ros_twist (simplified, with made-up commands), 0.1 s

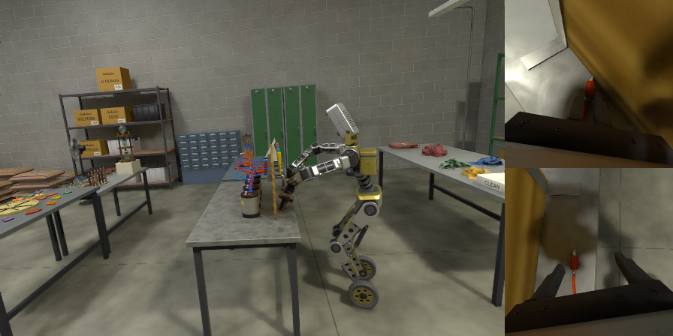R 567 -222 778, 26 -42 -87, -86 -52 0, 92. L 512 261 758, 32 48 -82, 84 -55 0, 15. Base. Camera -15 2178 1500, 35 -91 -21, -94 -34 -7

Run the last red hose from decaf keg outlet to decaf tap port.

right_twist: {linear: {x: 0.004, y: 0.005, z: -0.037}, angular: {x: -0.01, y: 0.04, z: 0.00}}
right_gripper: {position: 0.092}
left_twist: {linear: {x: 0.000, y: 0.000, z: 0.000}, angular: {x: 0.00, y: 0.00, z: 0.00}}
left_gripper: {position: 0.000}
cmd_vel: {linear: {x: 0.000, y: 0.000}, angular: {z: 0.00}}
